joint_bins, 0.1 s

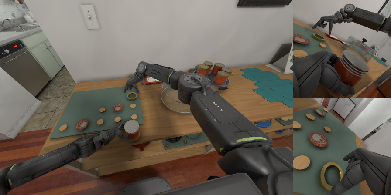R joints 86 10 -98 42 124 -56 -55, 653 -9 824, 0 0 -100, 26 97 0, 59, tips 12 -10 103, 13 88 104, 5 37 62, -8 34 55, -17 33 50. L joints 41 58 -81 124 3 -2 127, 371 12 809, -25 -92 -29, -97 26 0, 63, tips 13 -3 105, 17 -78 105, 3 -78 105, -11 -78 102, -23 -74 92. Torso joints 607. Base. Head -11 45. Camera 134 -14 1279, 69 -14 -71, -19 -98 0

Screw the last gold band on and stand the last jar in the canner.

128 128 128 129 128 128 128 189 128 128 128 128 128 128 128 128 128 128 128 128 128 128 128 129 126 127 128 128 125 128 151 128 128 128 128 128 128 128 128 128 128 128 128 128 128 128 128 128 128 128 128 128
